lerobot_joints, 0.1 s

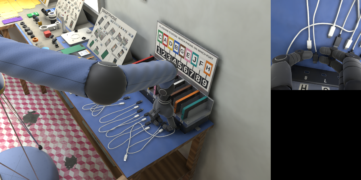R joints 95 62 -122 88 -62 3 18, 739 -597 2, 3 1 -100, -14 99 1, 18, tips 0 -21 158, 15 20 160, -15 20 160. Torso joints 712. Base. Camera 107 -1206 1001, 45 60 -66, 81 -59 1
{"j1.pos": 95.4, "j2.pos": 62.1, "j3.pos": -121.5, "j4.pos": 88.2, "j5.pos": -61.6, "j6.pos": 3.0, "j7.pos": 18.5, "grip.pos": 12, "thumb_x.pos": 0.0, "thumb_y.pos": -20.9, "thumb_z.pos": 158.4, "index_x.pos": 15.2, "index_y.pos": 19.9, "index_z.pos": 159.8, "middle_x.pos": -15.2, "middle_y.pos": 20.2, "middle_z.pos": 160.1, "t1.pos": 711.6, "forward.pos": 0.0, "left.pos": 0.0, "turn_left.pos": 0.0}

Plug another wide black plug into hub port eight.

{"j1.pos": 95.4, "j2.pos": 62.3, "j3.pos": -121.6, "j4.pos": 88.4, "j5.pos": -61.6, "j6.pos": 2.9, "j7.pos": 17.8, "grip.pos": 13, "thumb_x.pos": 0.0, "thumb_y.pos": -21.9, "thumb_z.pos": 158.4, "index_x.pos": 15.2, "index_y.pos": 20.2, "index_z.pos": 160.0, "middle_x.pos": -15.2, "middle_y.pos": 19.7, "middle_z.pos": 159.8, "t1.pos": 711.7, "forward.pos": 0.0, "left.pos": 0.0, "turn_left.pos": 0.0}
